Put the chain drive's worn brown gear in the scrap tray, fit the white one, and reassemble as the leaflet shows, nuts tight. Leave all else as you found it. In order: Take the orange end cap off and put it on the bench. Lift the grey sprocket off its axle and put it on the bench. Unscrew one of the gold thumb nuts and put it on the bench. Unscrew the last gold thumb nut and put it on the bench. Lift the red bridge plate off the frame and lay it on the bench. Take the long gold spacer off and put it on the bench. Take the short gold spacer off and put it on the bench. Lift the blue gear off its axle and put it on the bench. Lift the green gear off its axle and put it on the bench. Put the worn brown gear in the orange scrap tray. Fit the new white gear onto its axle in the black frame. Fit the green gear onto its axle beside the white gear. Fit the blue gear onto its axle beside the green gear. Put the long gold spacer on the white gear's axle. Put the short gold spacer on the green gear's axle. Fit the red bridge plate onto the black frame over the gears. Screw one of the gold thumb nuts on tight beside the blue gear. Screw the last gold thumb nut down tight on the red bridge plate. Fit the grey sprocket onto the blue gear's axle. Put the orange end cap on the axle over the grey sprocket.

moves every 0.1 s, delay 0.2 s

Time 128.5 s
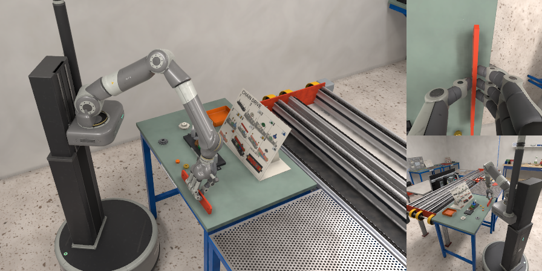C537 R499825574479597490414477455002t500486676i530511678m500511678r470512678e459693633

R503501501496500507500t500505498i500497499m500497499r500497499
Rt500499500i500501500m500501500r500501500
Rt500498500i500502500m500502500r500502500
Rt500497500i500503500m500503500r500503500
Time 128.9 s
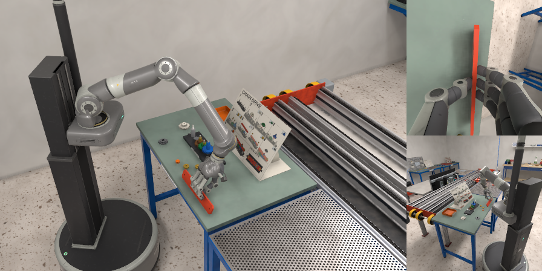C537 R501826575463591480420458458003t500485676i530511679m500512679r470512678e465705639

Rt500496500i500504500m500504500r500504500
Rt500487500i500512500m500512500r500511500
Rt500487500r500511500
Rt500488499m500508499
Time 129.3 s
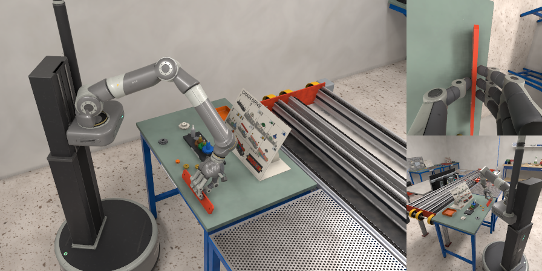C537 R501826575462591480420458458010t500482676i530514679m500515679r470515678e465705639

Rt500493499
R500500500t500496499r500501500
R502501501t500499499i500501499
R505502503t500501499
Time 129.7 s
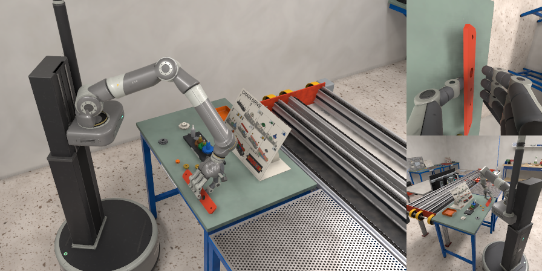C537 R501826575463591480420458458034t500468676i530525679m500525678r470526678e465705639

R506503503t500503500
R506503503
R506502503t500504500
R506502504t500504500
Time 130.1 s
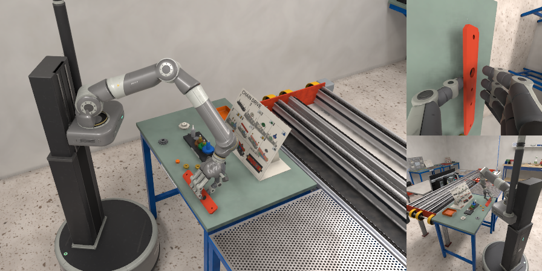C537 R503827576462591480420458458036t500467675i530525678m500525678r470526678e466707639

R506502504t500505500
R507501504
R507498504
R507495504
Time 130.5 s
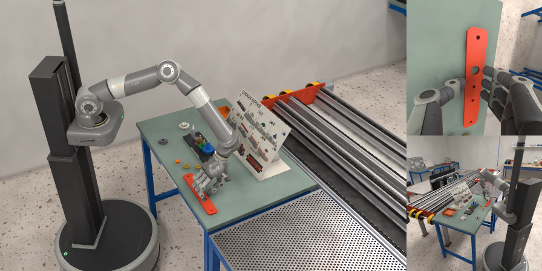C537 R505828577462591480420458458032t500470676i530526678m500525678r470526678e466709640

R504490502501500498500
R499486501502500496500
R495485502504500491500
R494486503507500487500
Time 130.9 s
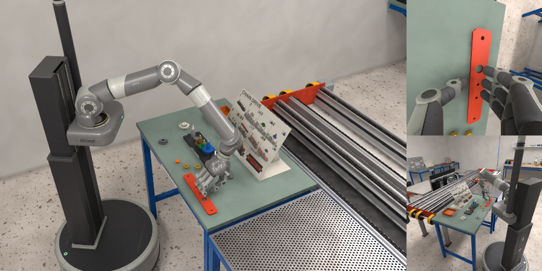C537 R508826579463591481419459458030t500473676i530526678m500525678r470526678e466708640

R493487503509500485500
R493488502509500484500
R493489502508500484500
R493489503508500486500
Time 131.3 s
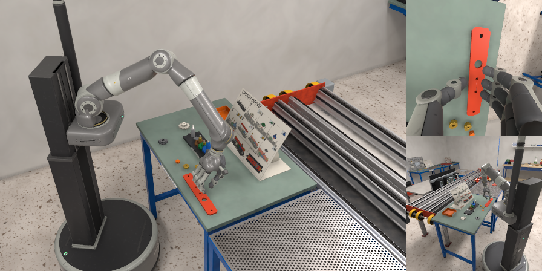C537 R506820580480597490414478454030t500473676i530526678m500525678r470526678e459693637

R496493502505500491500
hold
hold
hold
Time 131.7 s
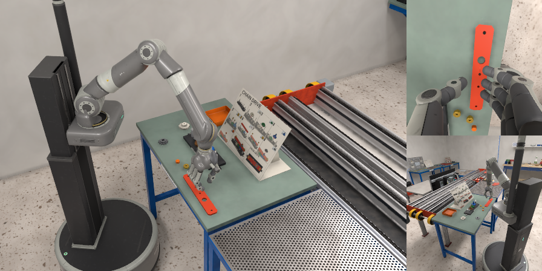C537 R504816581500600500412500453030t500473676i530526678m500525678r470526678e450679630

Rt500499500i500501501m500501500r500501500
Rt500490504i500515504m500510503r500514503
Rt500469507i500545504m500530506r500541504
Rt500449504i500578491m500547503r500574493
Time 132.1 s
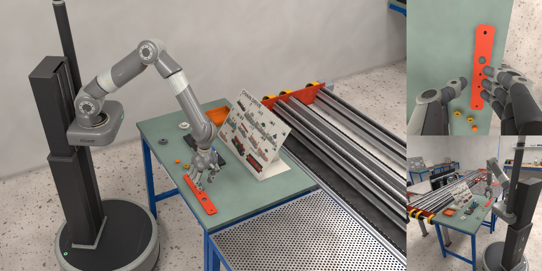C537 R504816581500600500412500453030t500473676i530526678m500525678r470526678e450679629

Rt500445497i500580477m500550498r500580478
Rt500461494m500538494r500558475
Ri500524484r500529482
Rt500489496i500510492r500511491
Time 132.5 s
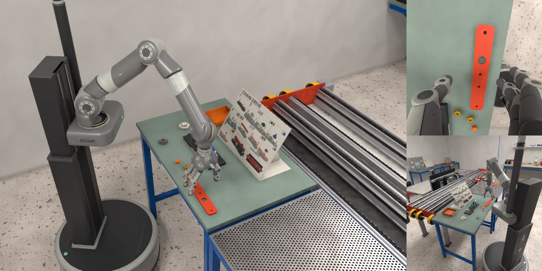C537 R504816581500600500412500453117t500430682i530599675m500570683r470594676e450679629

Rt500495498r500504496
R500499500r500502498
R499496504
R499492509t500503500m500496500
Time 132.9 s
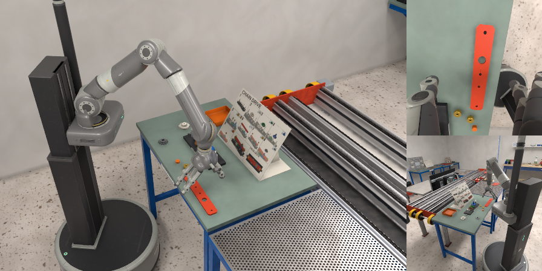C537 R504816581500600500412500453152t500408676i530624658m500590678r470623658e450679629

R499491517t500512500m500488500
R498492523m500488500
R498493527t500510499m500489499
R498493529t500508499m500489500
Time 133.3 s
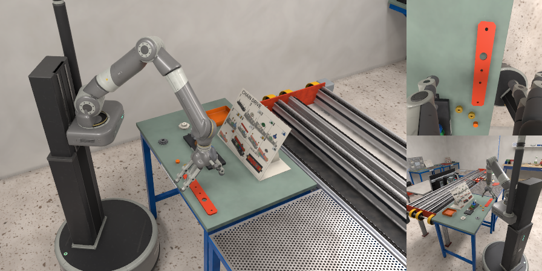C537 R504813585500600500412500453150t500412677i530623658m500585678r470625657e448677632

R498494530t500507500m500488500
R498494530t500507500m500488500
R498494530t500507500m500488500
R498495530t500507500m500488500
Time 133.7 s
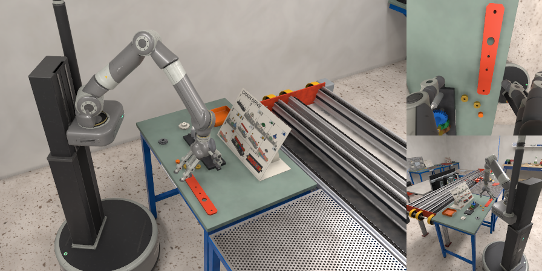C537 R503810598500600500412500453123t500424676i530623658m500569678r470625657e444673640

R498495531t500508499m500488500
R498495531t500509500m500488500
R498494530t500509500m500488495
R498494529t500509500m500488489
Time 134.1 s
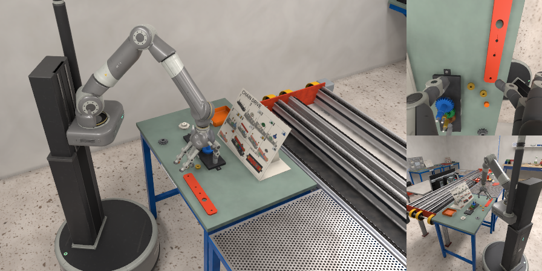C537 R502808611500600500412500453100t500432676i530623658m500555678r470625657e440670647

R498494529t500510500m500487483
R498495530t500510500m500489487
R498495531t500510500m500489493
R498496531t500511493m500490498
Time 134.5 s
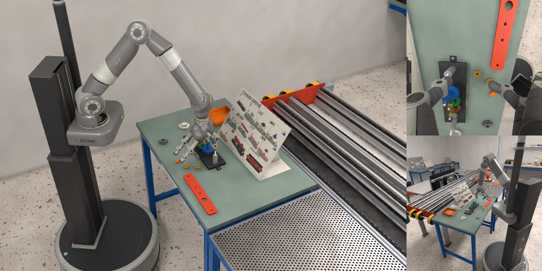C537 R501805625500600500412500453073t500442676i530623658m500538667r470625657e435668654

R498497531t500512489m500488500
R497497530t500512485m500495500
R497498530t500512487m500495500
R498499530t500510491
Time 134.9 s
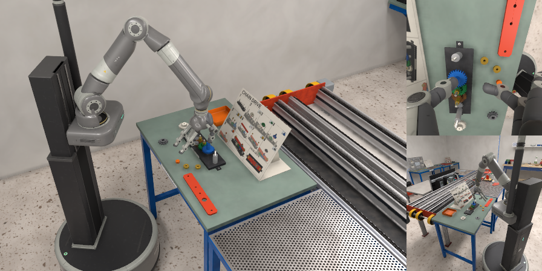C537 R500803638500600500412500453046t500455671i530623658m500525660r470625657e431667660

R498501531t500507496
R498503531t500505500e496501510
R498506530t500505501m500499500
R498509528t500507501
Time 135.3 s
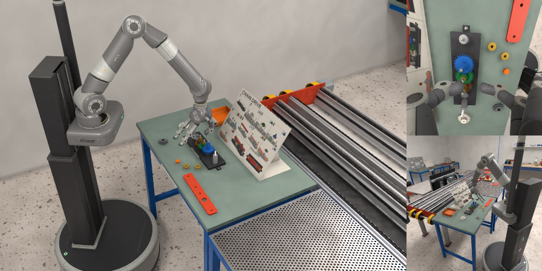C537 R499803652500600500412500453029t500469657i530623658m500520660r470625657e428667666

R498513526t500506500
R499517523t500505500
R499520517t500501499i500501499m500497499r500499501
R499520511t500503497i500498502m500492496r500495504
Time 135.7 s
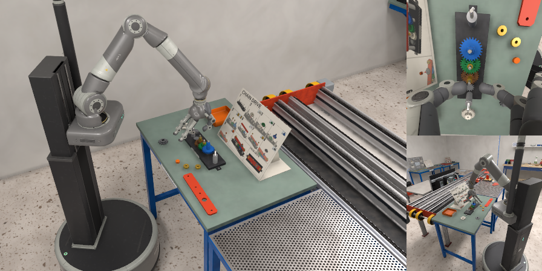C537 R498807664500600500412500453022t500475658i530623658m500520660r470625657e428669672

R499516505t500501499i500501499m500498499r500500501
R500511501t500501501i500502498m500503501r500501499
R500506500
Ri500503497
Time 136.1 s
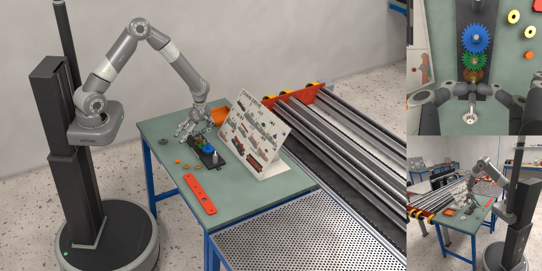C537 R498815670500600500412500453014t500478657i530622660m500515658r470622659e431674676

hold
hold
Ri500504496
R500501500
R500504500
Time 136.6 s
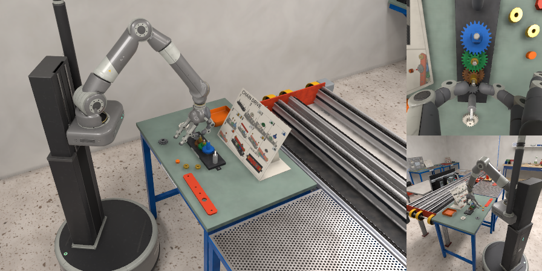C537 R498817670500600500412500453019t500478658i530622659m500519660r470624657e432674676

R500508500
R500510500
R500509500
R500505500
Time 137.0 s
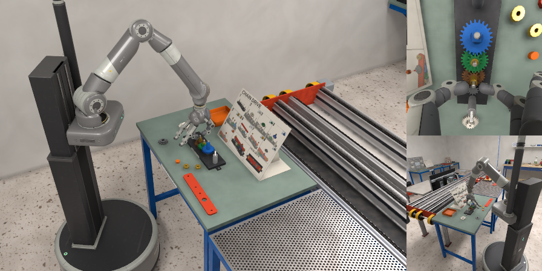C537 R498819670500600500412500453019t500478658i530622659m500519660r470624657e433675676

hold
hold
Rt500505500i500502498m500496500
Rm500495500
Rt500505500m500495500
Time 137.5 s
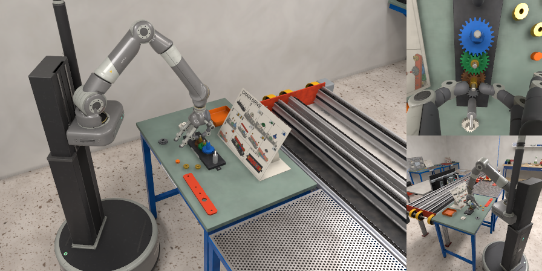C537 R498821670500600500412500453019t500478658i530622659m500519660r470624657e434677676

Rt500500499i500503497m500499499
Rt500501498i500502498m500497498r500498502
Rt500502498i500499501m500496498r500495504
Rt500503498i500497502m500495498r500493506
Ri500495504m500495498r500492506
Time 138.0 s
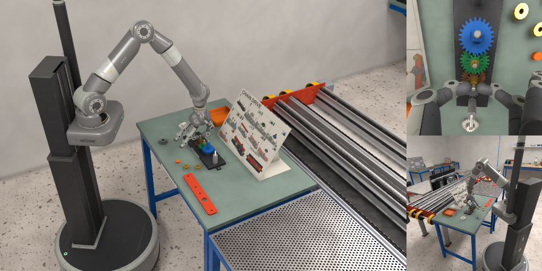C537 R498821670500600500412500453009t500482657i530620661m500514659r470623658e434677676

Rt500504498i500494505m500494497r500492506
Ri500492506m500493497r500492506
Rt500505498r500492505
Rr500492505
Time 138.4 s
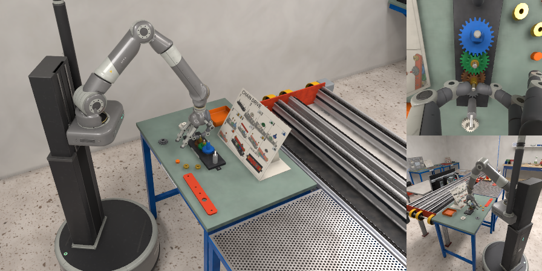C537 R498821670500600500412500453009t500482657i530615665m500514659r470614665e434677676

Ri500499500r500492505
R500499499r500492505
R500490499r500492504
R500479500r500492504
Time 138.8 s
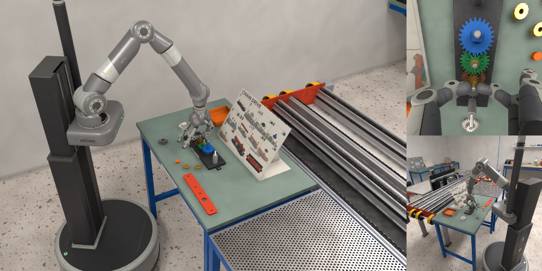C537 R498821670500600500412500453009t500482658i530605672m500514659r470605671e434677676

R500471499
R498469496
R492471485
R484475474
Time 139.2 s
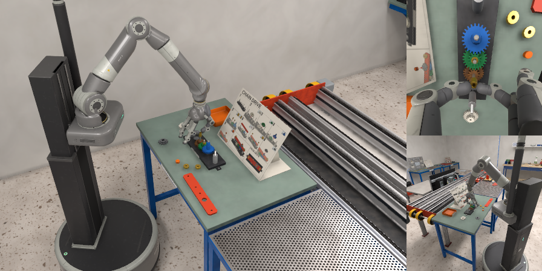C537 R498811670500600500412500453009t500482658i530602674m500514660r470596675e430672675

R479487465
R478501461
R479515462
R481524466
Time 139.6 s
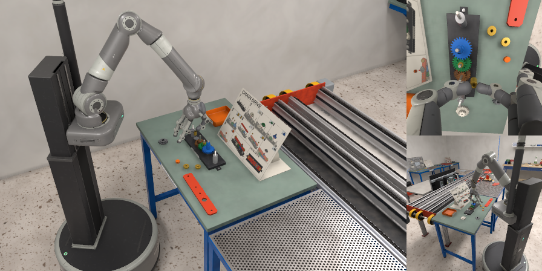C537 R491803657501600500412501453009t500482658i530602674m500514660r470596676e423664668

R485534474
R489540481
R493541489
R497538494
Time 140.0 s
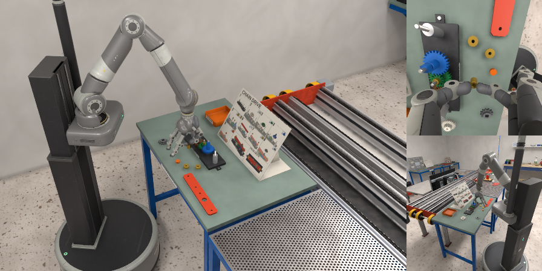C537 R483816644500600500412500453009t500482658i530602674m500514660r470596676e428665662

R499527498
R499516499
R499507500
hold
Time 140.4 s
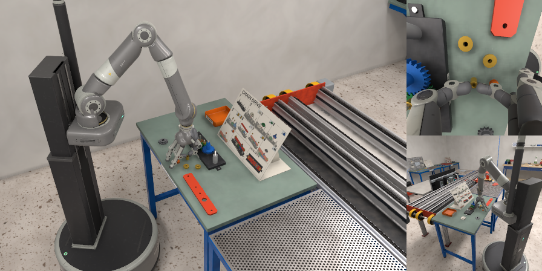C537 R482830642500600500412500453009t500482658i530602674m500514660r470596676e439673660

hold
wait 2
R501500500
hold
hold
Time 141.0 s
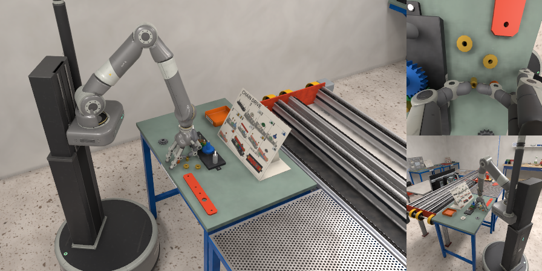C537 R482831642500600500412500453009t500482658i530602674m500514660r470596676e440674660

hold
Rt500502499i500503498m500496498
Rt500500499i500501500m500499500
Rt500498500m500502500
Rt500497500i500501499m500503500
Rt500496500m500505500
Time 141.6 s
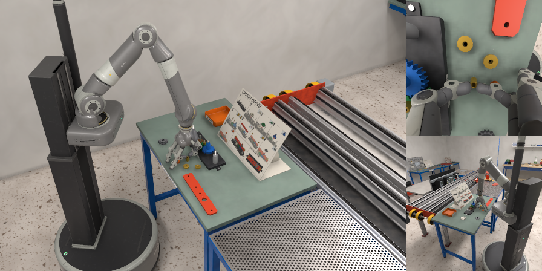C537 R482831642500600500412500453009t500482658i530602674m500514660r470596676e440674660

Ri500511493r500514492
Ri500515490r500517491
Ri500517488r500517490
R501493500i500511491r500515490
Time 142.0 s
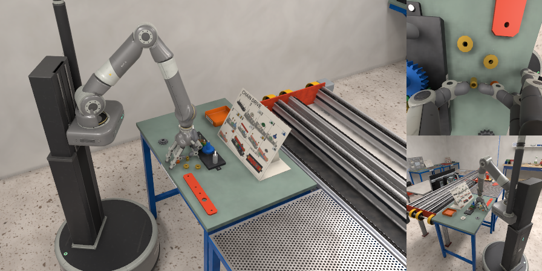C537 R482831642500600500412500453017t500479658i530607671m500519660r470602672e440674660

R501482501i500509492r500512490
R505472504i500505496r500509492e482485503
R511465510i500505496
R520467516i500505496r500503497
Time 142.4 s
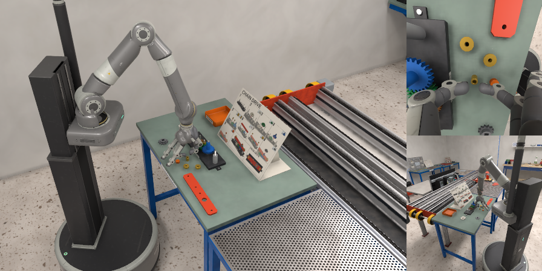C537 R482826642500600500412500453018t500478657i530619662m500519660r470621661e438672660

R528476524i500504497r500503497
R533488528r500503497
R535498529r500503497
R529505524r500503497
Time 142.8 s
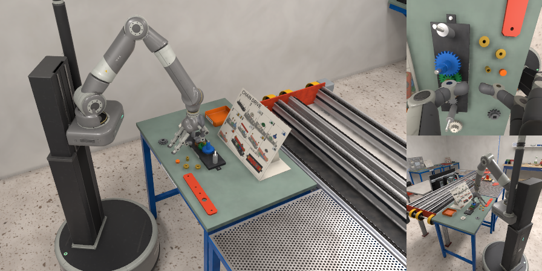C537 R492813650500600500412500453018t500478657i530624658m500519660r470618663e431668665

R519510516
R510510508r500505496
R504505503r500506495
hold
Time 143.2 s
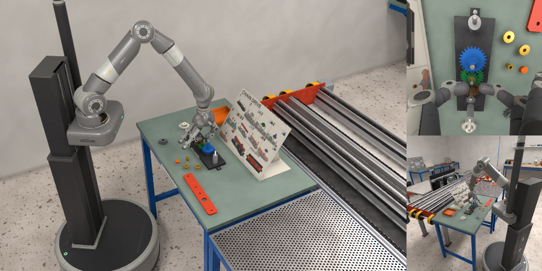C537 R503816659499600500412499453018t500478657i530624658m500519660r470615665e435675671

Rr500505496
Rr500505496
R500502500r500505496
R500506500r500503497
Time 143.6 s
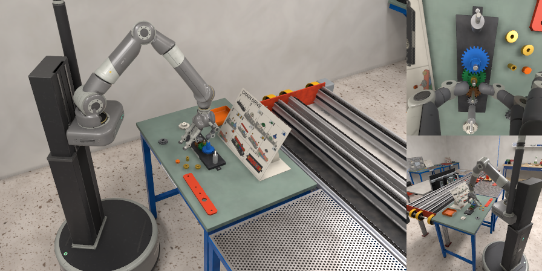C537 R504817660500600500412500453018t500478657i530624658m500519660r470620661e436676672

R500509500
R500510500
R500508499
hold
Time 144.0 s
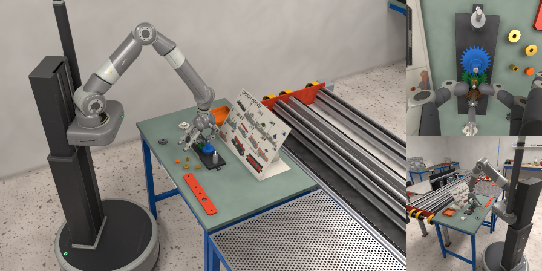C537 R504820660500600500412500453018t500478657i530624658m500519660r470624658e438677672

hold
hold
Rt500505500m500495500
hold
hold
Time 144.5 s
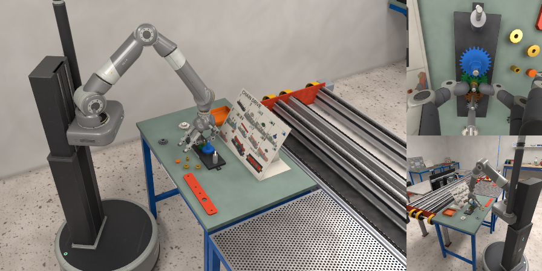C537 R504821660500600500412500453018t500478657i530624658m500519660r470624657e439679672

Rt500501500m500500501
Ri500500499m500498499r500499501
Rt500502499i500497502m500495498r500494505
Rt500503498i500495504m500494497r500493506
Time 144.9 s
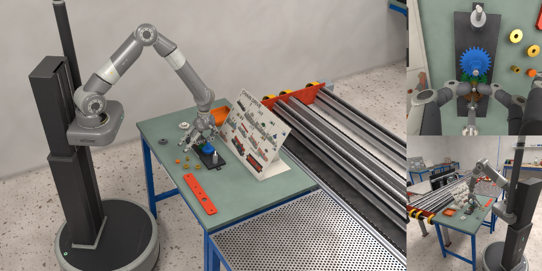C537 R504821660500600500412500453010t500482658i530624658m500515660r470624657e439678672

Ri500495504m500494497r500492506
Rt500504498i500496503m500493497r500492506
Ri500496503m500492497r500492506
Ri500497502r500492505
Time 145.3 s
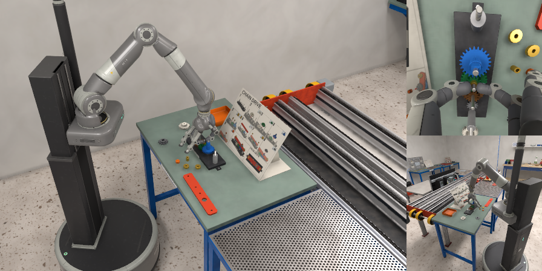C537 R504821660500600500412500453009t500482658i530613666m500514660r470617663e439678672

R500494500m500492496r500492505
R500483500i500499500r500492505
R498470500r500492505
R494461499r500492505
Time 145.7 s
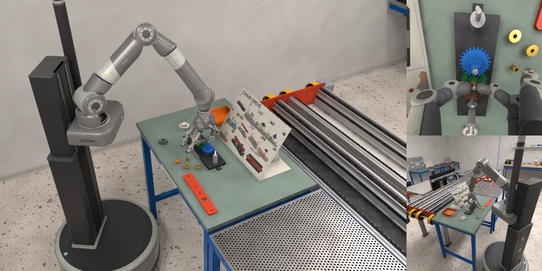C537 R504819660500600500412500453009t500482658i530607671m500514660r470607670e438678672

R484463495
R468474491
R457489489
R453505487
